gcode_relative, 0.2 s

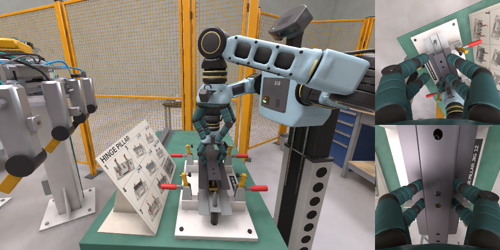R 439 136 143, 0 1 -100, -99 17 0, 37, tips 18 -26 130, 19 27 131, -19 27 131, -19 -26 130. L 485 323 328, 0 -1 -100, 86 -52 0, 26, tips 19 22 131, 19 -21 131, -19 -21 131, -19 21 131. Base. Camera 601 752 487, -10 -95 -29, -99 11 -2

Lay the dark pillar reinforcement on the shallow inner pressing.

T1 G91 G1 X1.1 Y-0.3 Z-2.8 A0.2 B0.7 C0.0 S21.6
T2 G91 G1 X0.0 Y0.0 Z0.0 A0.0 B0.0 C0.0 S26.8
